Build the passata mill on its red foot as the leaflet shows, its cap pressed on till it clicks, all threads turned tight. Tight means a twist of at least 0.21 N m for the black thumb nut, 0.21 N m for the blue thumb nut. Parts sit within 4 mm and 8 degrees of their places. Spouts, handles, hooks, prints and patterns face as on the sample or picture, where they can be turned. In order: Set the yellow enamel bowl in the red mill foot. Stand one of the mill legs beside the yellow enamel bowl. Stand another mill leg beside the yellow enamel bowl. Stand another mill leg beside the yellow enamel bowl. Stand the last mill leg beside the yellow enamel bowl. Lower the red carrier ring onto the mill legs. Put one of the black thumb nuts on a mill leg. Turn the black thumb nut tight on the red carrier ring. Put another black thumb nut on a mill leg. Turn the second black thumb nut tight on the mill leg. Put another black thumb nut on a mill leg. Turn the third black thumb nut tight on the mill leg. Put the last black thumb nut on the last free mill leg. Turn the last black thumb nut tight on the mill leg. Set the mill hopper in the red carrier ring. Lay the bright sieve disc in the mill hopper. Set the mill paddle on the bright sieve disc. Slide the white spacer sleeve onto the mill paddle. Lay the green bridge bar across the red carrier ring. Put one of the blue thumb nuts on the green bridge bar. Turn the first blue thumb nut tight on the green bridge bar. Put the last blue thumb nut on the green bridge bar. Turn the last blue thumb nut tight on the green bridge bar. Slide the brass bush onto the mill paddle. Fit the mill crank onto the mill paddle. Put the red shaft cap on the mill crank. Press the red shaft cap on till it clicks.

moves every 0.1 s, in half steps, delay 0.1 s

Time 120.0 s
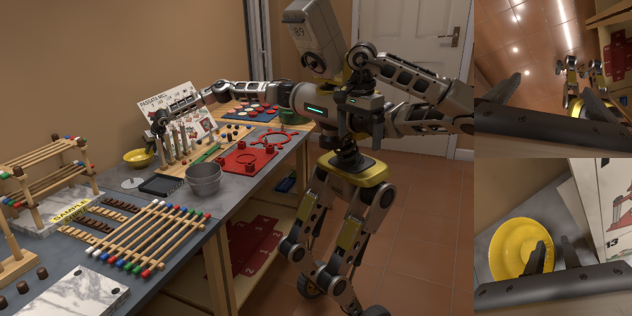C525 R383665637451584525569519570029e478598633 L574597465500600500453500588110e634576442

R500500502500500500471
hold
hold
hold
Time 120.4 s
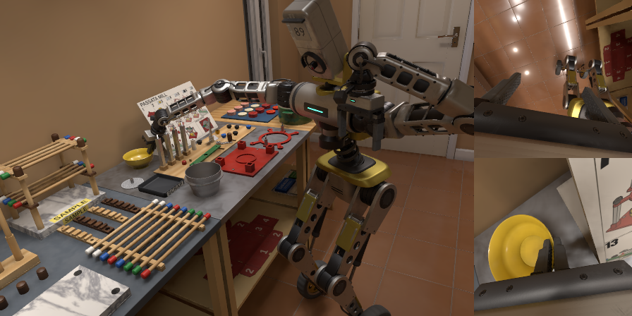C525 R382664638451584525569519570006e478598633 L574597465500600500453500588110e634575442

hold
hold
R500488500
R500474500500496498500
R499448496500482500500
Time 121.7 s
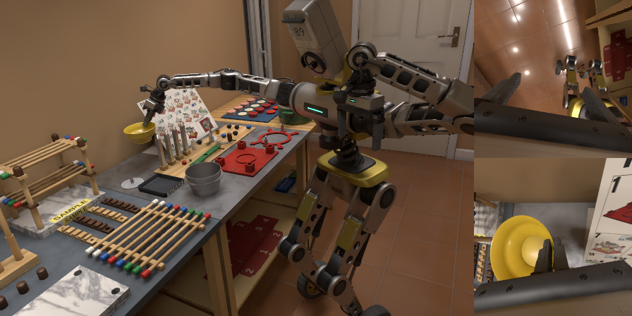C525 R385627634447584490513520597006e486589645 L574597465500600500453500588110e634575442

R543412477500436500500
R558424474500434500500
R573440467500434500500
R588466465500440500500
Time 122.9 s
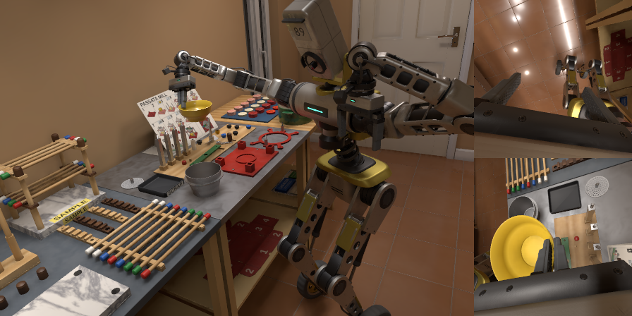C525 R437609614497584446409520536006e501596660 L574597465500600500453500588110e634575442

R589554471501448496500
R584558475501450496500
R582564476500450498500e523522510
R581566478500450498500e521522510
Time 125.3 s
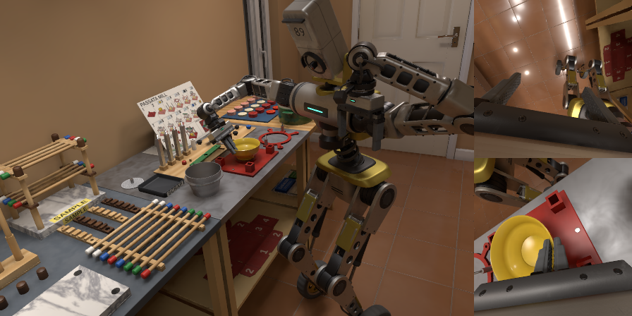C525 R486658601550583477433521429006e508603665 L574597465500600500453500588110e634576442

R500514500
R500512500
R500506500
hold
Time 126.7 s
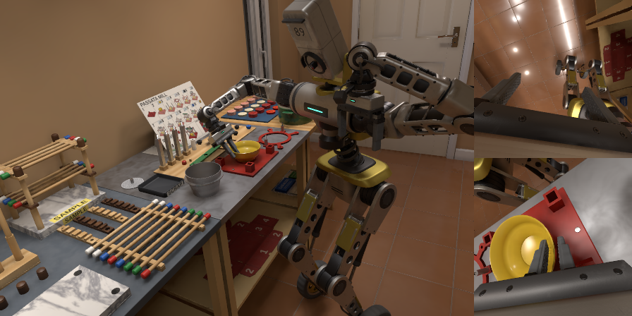C525 R487662601551583477433521429018e508603665 L574597465500600500453500588110e634576442

R498452502504504501500
R491438503508510501504
R470434507513518504500
R445436512521528506507
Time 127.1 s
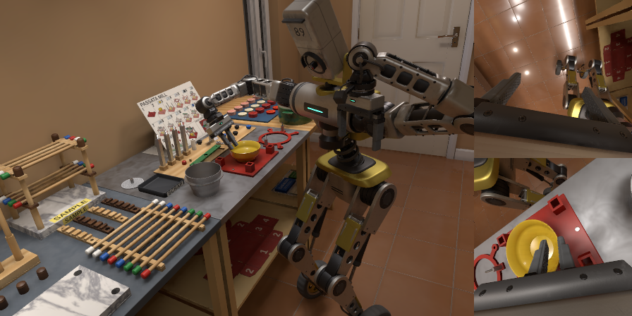C525 R485650601548585478429523434018e509603665 L574597465500600500453500588110e634576442

R426440517525534507500
R415444519525534509510
R411448520523534510500
R409452522521534510500
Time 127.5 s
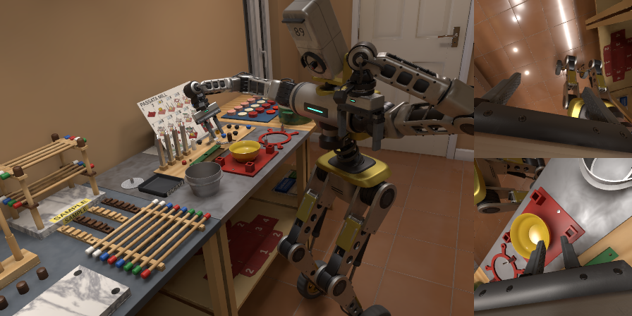C525 R468637605538591483413528459028e502599662 L574597465500600500453500588110e634576442

R406458524520536512500
R402464523520536512504e464462463
R400470523518536511500
R398474524518538513500
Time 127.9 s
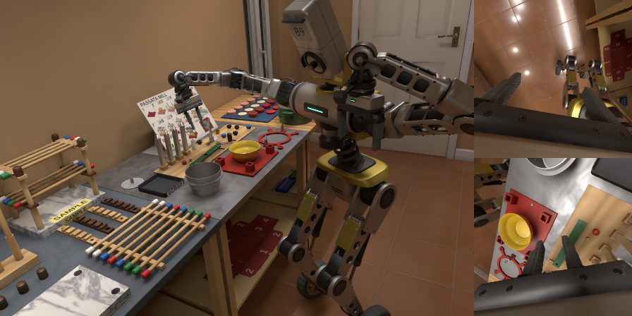C525 R447627610526596487404525488032e494592654 L574597465500600500453500588110e634575442

R396484524518538513500
R394492523516538515500
R398510524515540517500
R406528524515542519503
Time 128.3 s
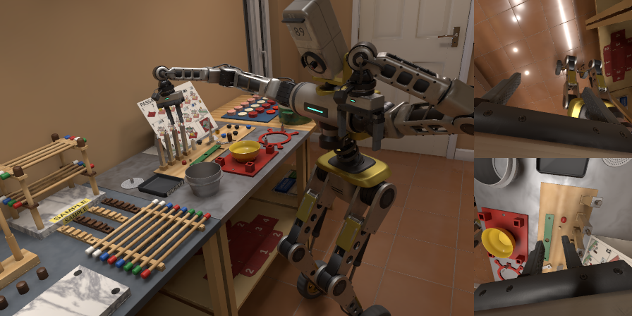C525 R427624614516598492403517516032e485585642 L574597465500600500453500588110e634576442

R432550518513542519500
R459564513511536516500
R480556509506520511500
R493538503501506504500
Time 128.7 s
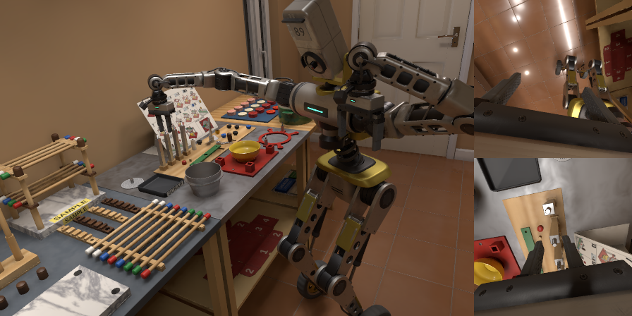C525 R411635618501600500412501548035e480586635 L574597465500600500453500588110e634576442

R500520500
R500506498500500500500
R500500500
R500500500
R500502500
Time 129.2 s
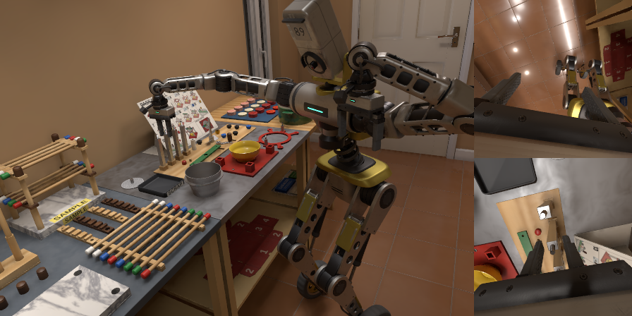C525 R411638618500600500413501549035e481588636 L574597465500600500453500588110e634575442

R500510500
R500522500
R500536500
R502544500
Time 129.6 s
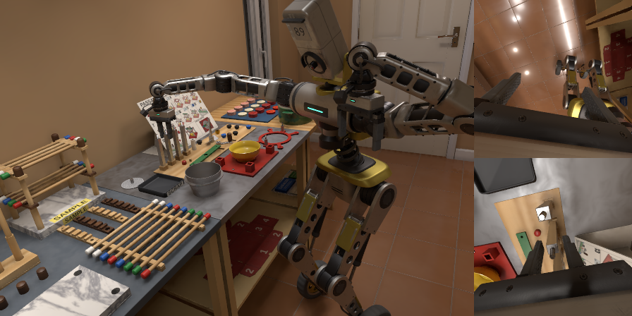C525 R411642618500600500413501549035e481589636 L574597465500600500453500588110e634575442

R502538500
R500526500
R498514500
R500506500
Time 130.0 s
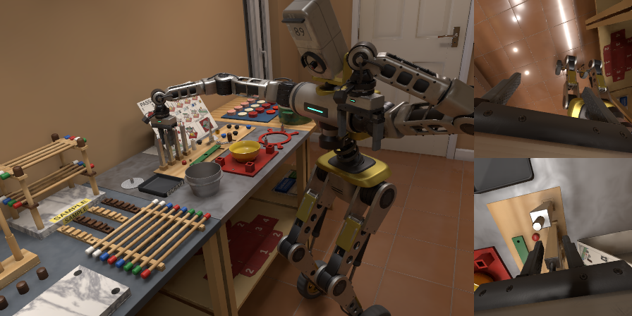C525 R411649618500600500413501549035e481592637 L574597465500600500453500588110e634575442

R500502500
hold
R500500500500500500465
hold
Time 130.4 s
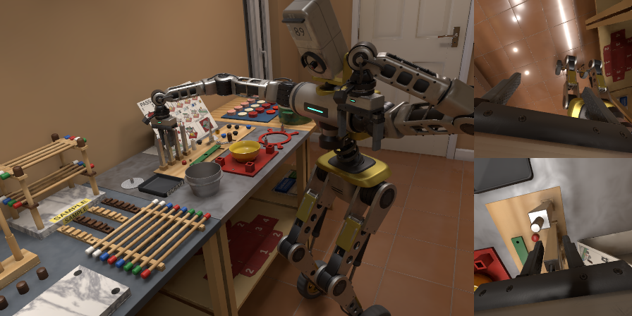C525 R411650618500600500413501549034e481592637 L574597465500600500453500588110e634575442

hold
hold
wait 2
R500486500
R502470500e504484501
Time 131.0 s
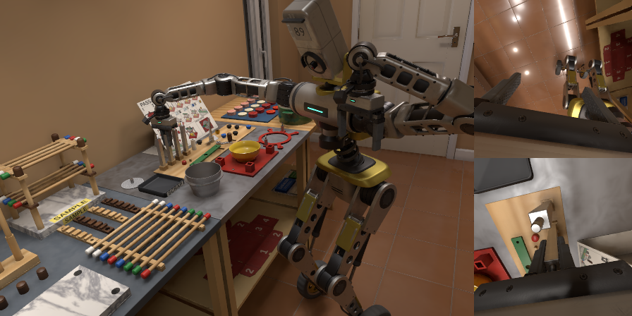C525 R411649618501600500413501549018e481592637 L574597465500600500453500588110e634575442

R504452499e508480503
R513442494e510482510
R541448487e523486533
R571458480e539496556
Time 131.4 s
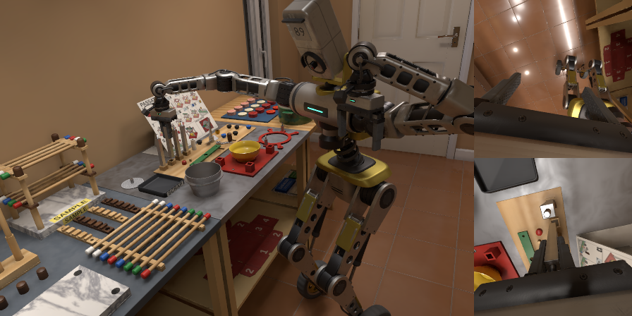C525 R412640618500600500413500549018e482588638 L574597465500600500453500588110e634575442

R592468476500502500500e545508563
R601476472
R603482470
R603482470500502498500
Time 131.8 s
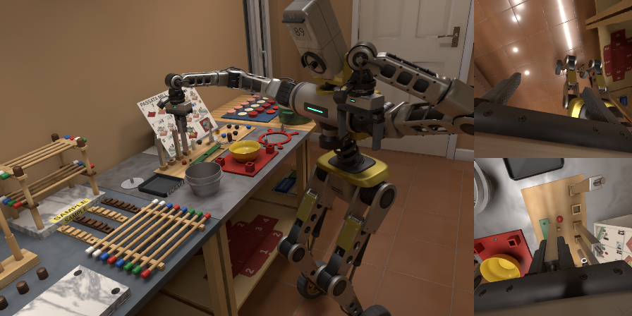C525 R434632612499600500413499549018e491590651 L574597465500600500453500588110e634575442

R603482470
R603484470
R601492472500502498500
R590502474
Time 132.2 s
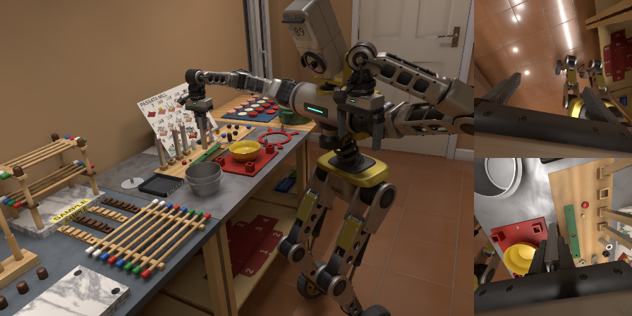C525 R456629606499600500414499550018e499595659 L574597465500600500453500588110e634575442

R562522481
R534538490498502498500
R513540496
R504532499
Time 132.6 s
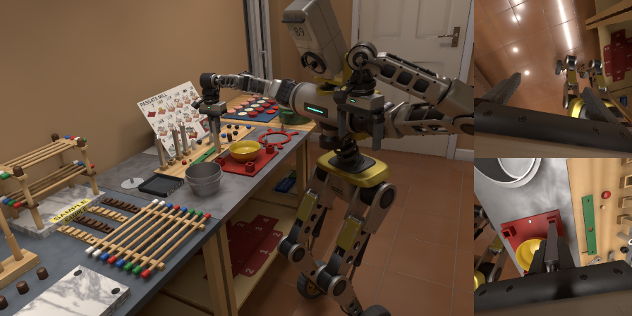C525 R468633602500600500414500551018e503599662 L574597465500600500453500588110e634575442

R500518500
hold
hold
hold
R500506500
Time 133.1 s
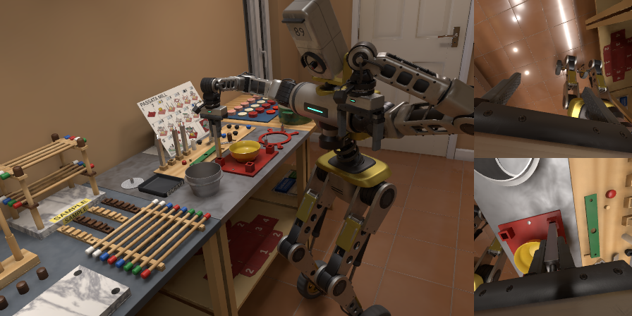C525 R468638602500600500414500552018e504600663 L574597465500600500453500588110e634576442

R500514500
R500516500
R500514500
hold
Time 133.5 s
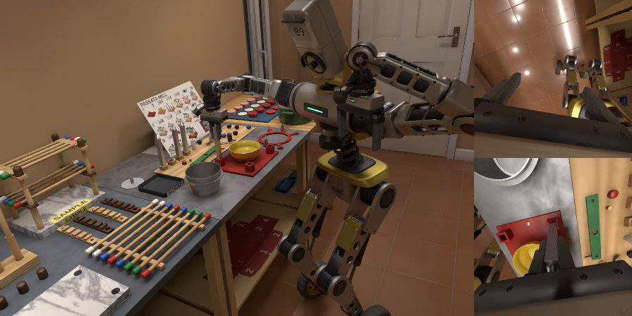C525 R468641602500600500414500552018e504600663 L574597465500600500453500588110e634576442

R502502500
hold
R500500500
R500502500
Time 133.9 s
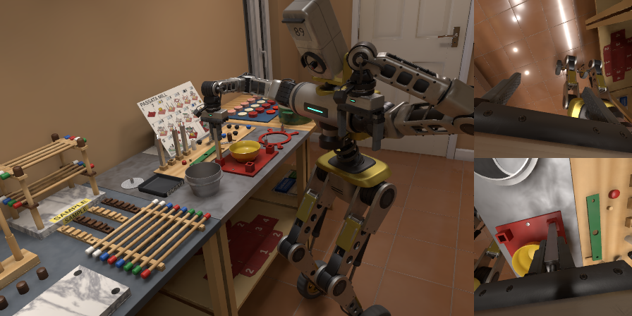C525 R468642602500600500414500552018e505600663 L574597465500600500453500588110e634576442

R500514500
R500526500
R500532500
R500528500
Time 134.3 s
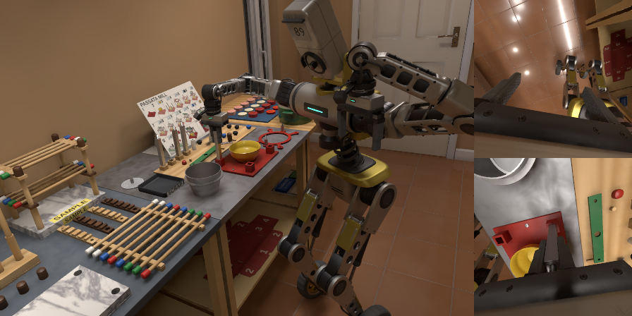C525 R468646602500600500414500552018e505601663 L574597465500600500453500588110e634576442

R500516500
hold
hold
R500500500500500500511
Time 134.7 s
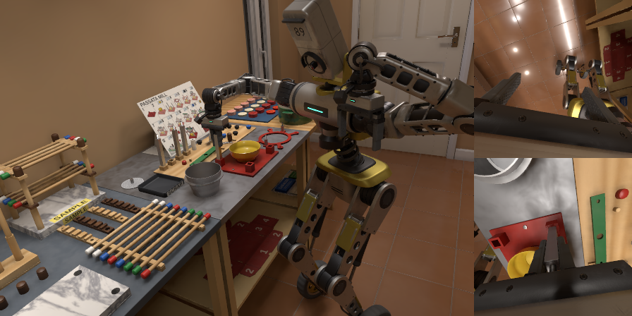C525 R468649602500600500414500552018e505601664 L574597465500600500453500588110e634575442

hold
hold
hold
hold
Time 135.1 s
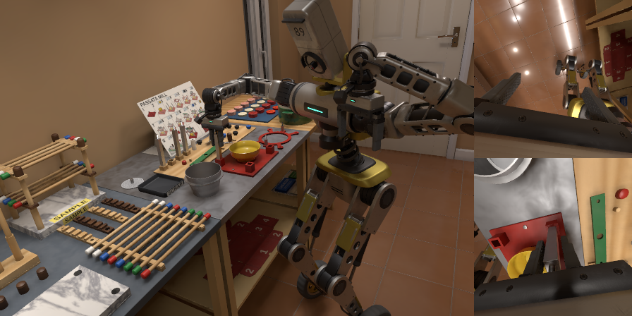C525 R468649602500600500414500552029e505601664 L574597465500600500453500588110e634576442

hold
hold
R500488500
R500472500
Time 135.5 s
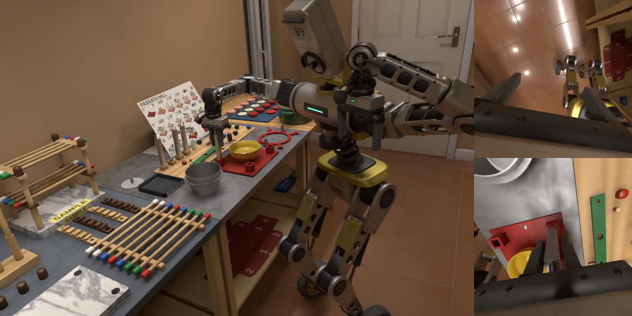C525 R468648602500600500414500552029e505601664 L574597465500600500453500588110e634576442

R500446500
R500424500
R500416500
R498422500500500502500
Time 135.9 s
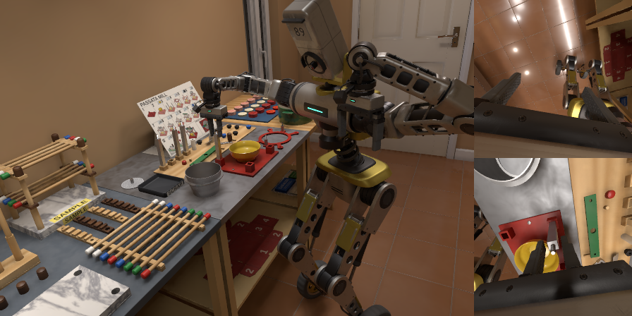C525 R468635602500600500414500551029e504599663 L574597465500600500453500588110e634576442

R482438499495500503500
R460458499489500504500
R431476502486500508500
R408488504484500509503
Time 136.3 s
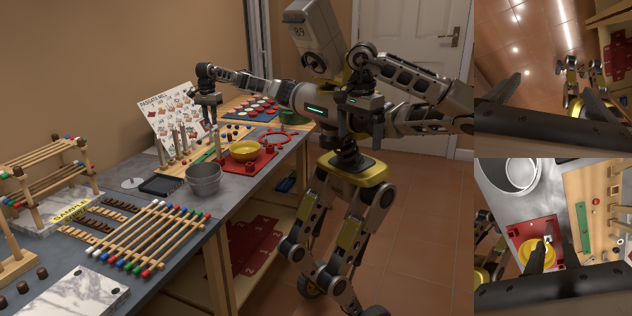C525 R462623602497600494414500551029e501596660 L574597465500600500453500588110e634576442

R398496504484498509500
R394502503486500512500e483480483
R394504503486500512500e481478480
R394502503484500511500e472480473
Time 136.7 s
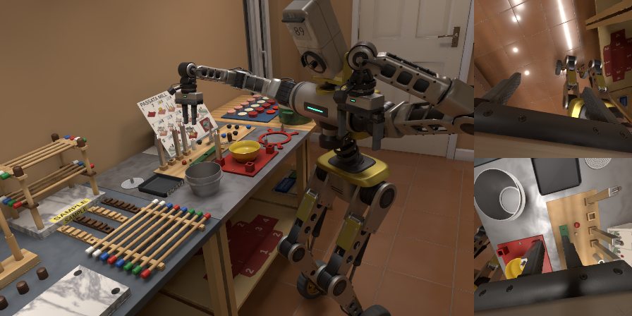C525 R439622603490598482414500551032e497593657 L574596465500600500453500589110e634575442

R394506503484500511500e471478468
R396512503484500511503e466482463
R398520504483500513500e466490461
R404534503481500513500
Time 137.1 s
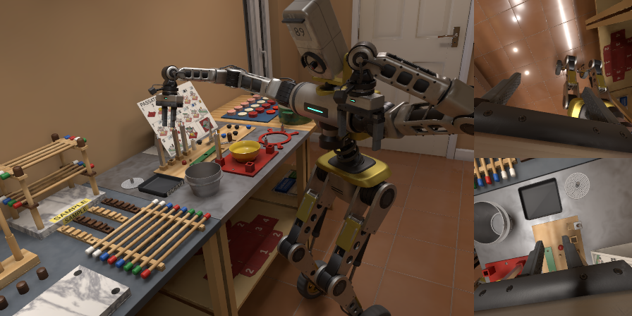C525 R416623603483594470414501551035e490588650 L574597465500600500453500589110e634575442

R427550501483500513500
R455560500486500512500
R480552500
R494536501497502504500
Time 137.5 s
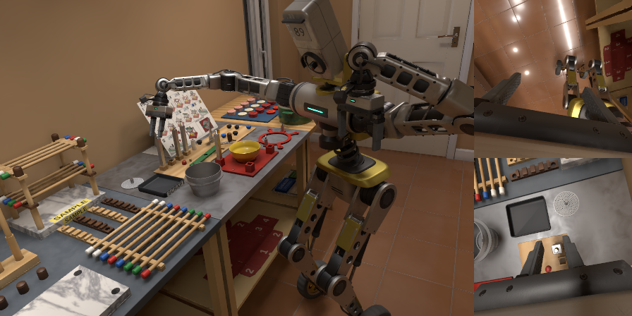C525 R403634603476588459414500551035e485590644 L574597465500600500453500589110e634576442

R500518500
R500506500500500500500
R500502500
hold
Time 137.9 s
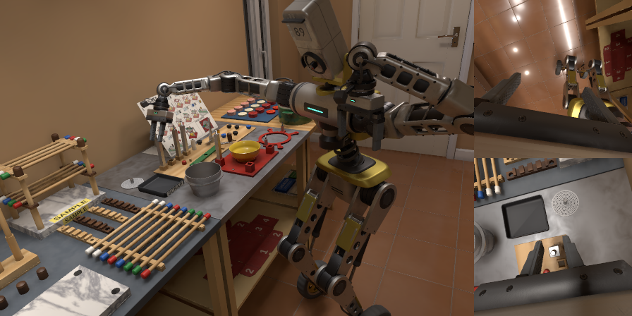C525 R402637603475588459414500551035e486592645 L574597465500600500453500588110e634576442

R500502500
R500510500
R500520500500502500500
R500534500498504500500
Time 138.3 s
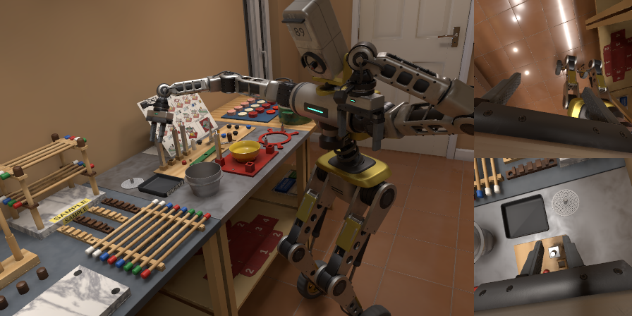C525 R402639603475588459414500551035e485592645 L574597465500600500453500588110e634576442

R500544500498506500500
R500540500500504500500
R500526502500502500500
R500514500
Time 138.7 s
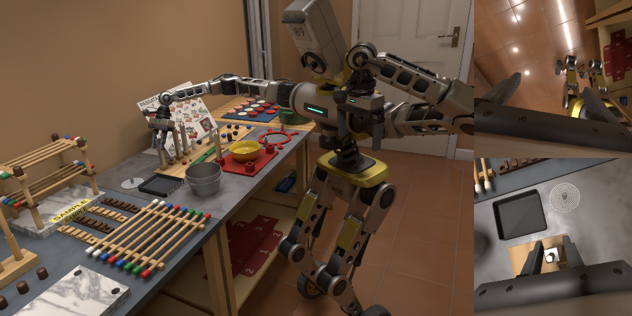C525 R402647603474588459416500554035e486595645 L574597465500600500453500588110e634576442

R498508500
hold
hold
R500498500500500500465
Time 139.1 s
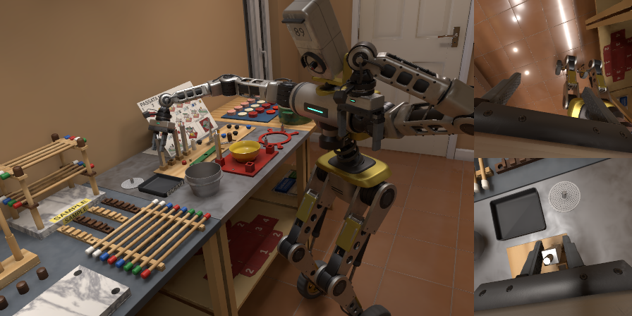C525 R402649603474588459416500554035e486595645 L574597465500600500453500588110e634576442

hold
hold
hold
hold
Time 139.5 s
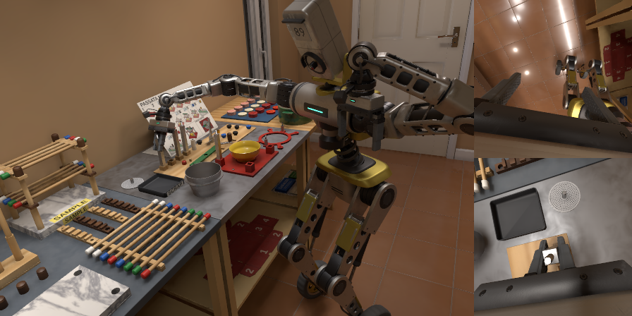C525 R402649603474588459416500554018e486595645 L574597465500600500453500588110e634576442

hold
R500486500
R502468500
R506452499500492500500
R517444495500484500500
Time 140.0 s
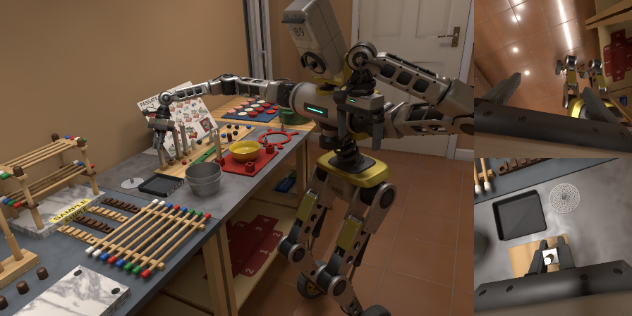C525 R402645603474588459416500554018e486594645 L574597465500600500453500588110e634576442

R547450486500470500500
R581462478500458500500
R602476476500452500500
R611484473500452500500
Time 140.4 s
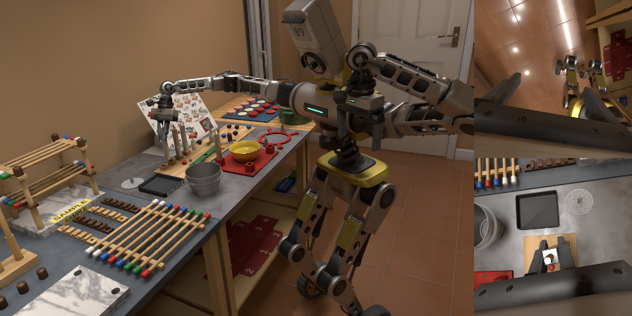C525 R410636601481588456408500539018e489593650 L574597465500600500453500588110e634576442

R615488472500454498500
R617488472500454498500
R615488472498452498500
R614490474498452498500
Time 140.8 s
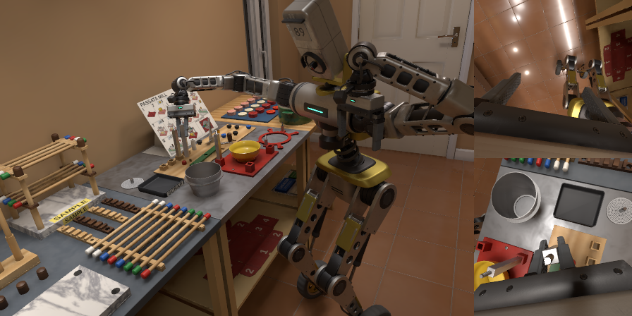C525 R437632595500588452400499500018e498597658 L574597465500600500453500588110e634576442

R614490474500452498500
R614490474500452500500
R614488474498454500500
R616488476500454498500
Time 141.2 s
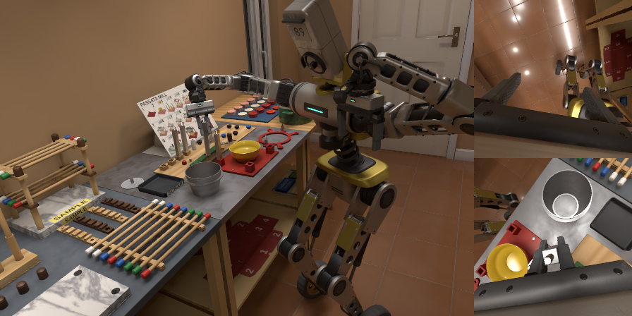C525 R462630589516588455407499464018e503599662 L574597465500600500453500588110e634576442

R614488476500452498500
R612492476500452498500
R610498477500452498500
R603506482500452498500
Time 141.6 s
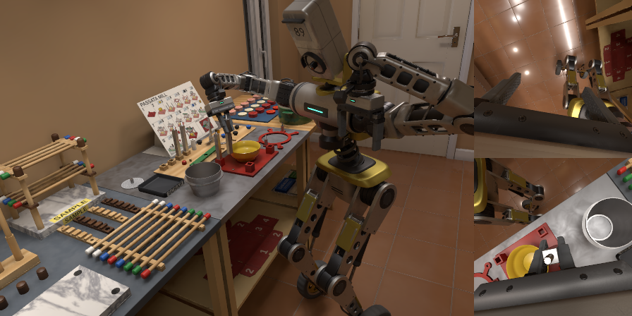C525 R487627584531588464425499434018e505599663 L574597465500600500453500588110e634576442

R574522487498460498500
R540538493498470498500
R517542497500484498500
R506534499
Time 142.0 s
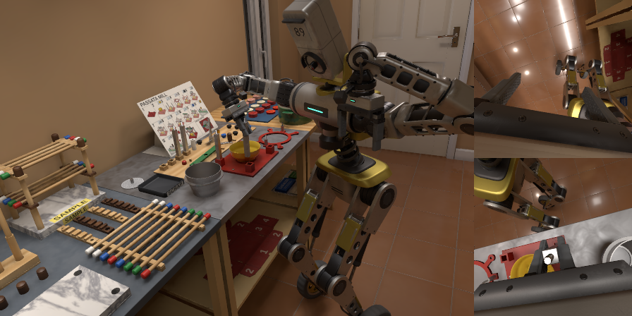C525 R502631581540588474446500416018e503599662 L574597465500600500453500588110e634576442

R502518500
hold
R500500500
hold
